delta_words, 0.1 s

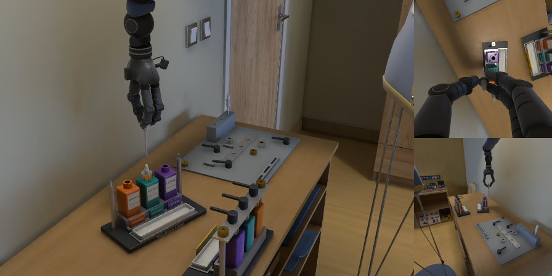R -169 545 1266, 1 100 0, 61 0 -79, 12, tips 0 -20 176, 15 13 178, -15 17 178. Base. Camera 841, 0 43 90, 100 -1 0

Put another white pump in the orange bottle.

R left 22 up 6 near 47 ccw 3 close 12t500504499i500498499m500497499 B500500500
